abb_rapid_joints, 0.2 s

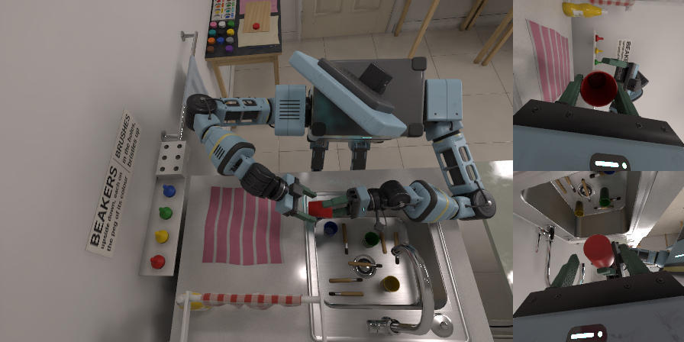R joints -3 120 49 117 152 -50 120, 443 -167 1126, 13 76 -64, -99 2 -16, 75. L joints 98 24 -64 121 49 -31 108, 446 -123 1115, 25 -97 -4, -17 -9 98, 55. Torso joints 376. Base. Camera 743 -216 1975, -44 -14 -89, -9 99 -11
T_ROB_R: MoveAbsJ [-3.4,119.8,48.6,116.9,151.8,-49.6,120.3], vmax, fine, tool0;
T_ROB_R: g_MoveTo 75.0;
T_ROB_L: MoveAbsJ [97.6,23.6,-63.9,121.1,49.2,-30.7,107.9], vmax, fine, tool0;
T_ROB_L: g_MoveTo 55.1;
Set_torso [376.0];
Set_base [0.0,0.0,0.0];

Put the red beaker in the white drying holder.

T_ROB_R: MoveAbsJ [-6.4,121.1,50.4,117.7,150.3,-47.0,121.5], vmax, fine, tool0;
T_ROB_L: MoveAbsJ [97.6,23.6,-63.9,121.1,49.2,-30.6,108.0], vmax, fine, tool0;
T_ROB_L: g_MoveTo 52.4;
Set_base [-0.3,-0.1,0.0];
